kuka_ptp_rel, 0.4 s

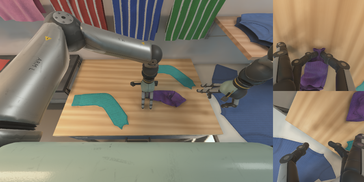R joints 145 81 -147 125 -84 5 88, 375 -430 897, 0 0 -100, 74 67 -1, 54, tips 0 -37 145, 23 100 131, 0 35 147, -23 102 129. L joints 99 -1 -113 91 -67 9 1, 463 -63 817, -1 0 -100, 100 -2 -1, 4, tips 0 14 143, 23 -92 138, 0 -8 143, -23 -95 135. Torso joints 677. Base. Head 0 57. Camera 123 -3 1390, 54 0 -84, 0 -100 0

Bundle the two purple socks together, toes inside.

R: PTP_REL {A1 -0.09, A2 -0.12, A3 -0.01, A4 -0.10, A5 0.11, A6 0.05, A7 -0.02}
R: GRIP(54.7)
L: PTP_REL {A1 -0.02, A2 -0.03, A3 -0.03, A4 -0.12, A5 0.01, A6 0.06, A7 -0.09}
L: GRIP(24.5)
L: SET_thumb({thumb_x 0.0, thumb_y 3.0, thumb_z 1.4})
L: SET_index({index_x 0.0, index_y -3.5, index_z -3.0})
L: SET_middle({middle_x 0.0, middle_y -4.9, middle_z 1.9})
L: SET_ring({ring_x 0.0, ring_y -2.3, ring_z -1.8})
